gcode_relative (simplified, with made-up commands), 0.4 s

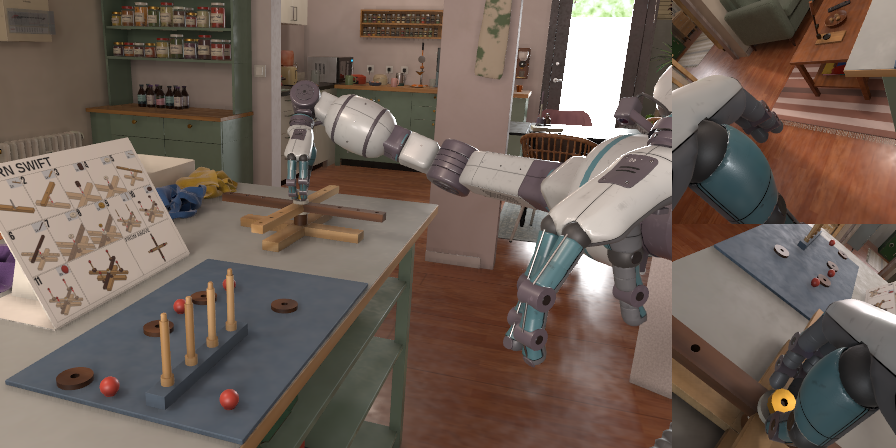R 414 -918 963, 0 0 -100, 63 78 0, 24, tips 21 35 154, 34 79 155, 9 80 154. L 585 138 1089, 0 0 -100, -100 0 0, 119, tips 21 14 152, 30 -130 154, 6 -130 154. Base. Camera 1025 495 1331, -43 -86 -28, -90 44 3

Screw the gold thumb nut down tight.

T1 G91 G1 X0.7 Y0.2 Z-3.1 A0.0 B0.1 C-11.6 S5.9
T1 M100 (thumb) 1.7 13.9 -4.3
T1 M100 (index) -1.2 -6.9 -2.1
T1 M100 (middle) -0.5 -5.7 -2.1
